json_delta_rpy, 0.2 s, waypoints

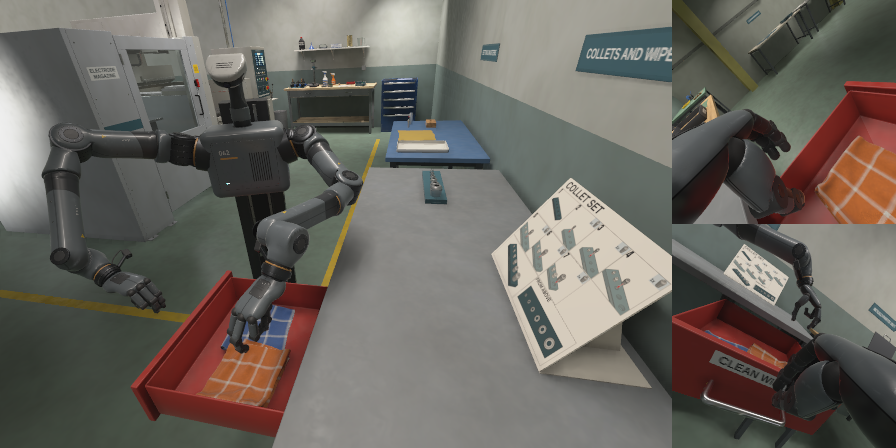R 507 -259 841, 15 41 -90, 52 74 43, 0, tips 17 40 124, 24 55 125, 6 51 125, -13 40 67. L 729 33 907, 7 -10 -99, -74 66 -12, 50, tips 17 -14 123, 27 -80 125, 6 -80 124, -13 -40 67. Base. Camera 1229 161 1430, -87 12 -48, 16 99 -5

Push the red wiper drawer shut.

{"right": {"position": {"x": -2.1, "y": -7.3, "z": -52.5}, "rotation": {"roll": 0.2, "pitch": -0.1, "yaw": 0.7}, "thumb": {"thumb_x": 0.0, "thumb_y": 4.2, "thumb_z": -1.0}, "index": {"index_x": 0.1, "index_y": -3.3, "index_z": 0.0}, "middle": {"middle_x": 0.0, "middle_y": -1.1, "middle_z": -1.0}, "ring": {"ring_x": -0.2, "ring_y": -0.4, "ring_z": -0.2}}, "left": {"position": {"x": 0.3, "y": -0.4, "z": -0.1}, "thumb": {"thumb_x": 0.1, "thumb_y": -0.3, "thumb_z": -0.1}, "index": {"index_x": 0.1, "index_y": -0.2, "index_z": 0.0}, "middle": {"middle_x": 0.0, "middle_y": -0.1, "middle_z": 0.0}, "ring": {"ring_x": -0.2, "ring_y": 0.0, "ring_z": 0.1}}, "base": {"forward": -0.2, "left": 0.0, "turn_left": 0.0}}
